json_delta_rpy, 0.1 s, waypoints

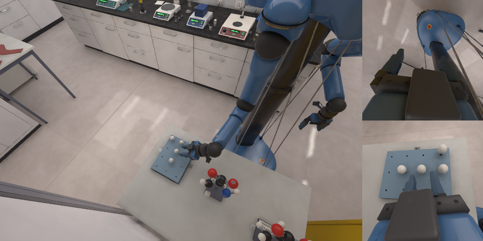R 314 -546 78, -16 -74 -65, -98 21 1, 39. L 81 215 63, 0 0 -100, 0 -100 0, 94. Base. Camera 677 -455 1002, -52 -12 -84, -12 99 -6

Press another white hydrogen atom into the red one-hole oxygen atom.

{"right": {"position": {"x": -0.6, "y": -11.9, "z": -5.5}, "rotation": {"roll": -0.4, "pitch": 0.0, "yaw": 0.2}}, "left": {"position": {"x": 0.1, "y": 0.4, "z": -0.1}, "rotation": {"roll": 0.0, "pitch": 0.2, "yaw": -0.1}}}
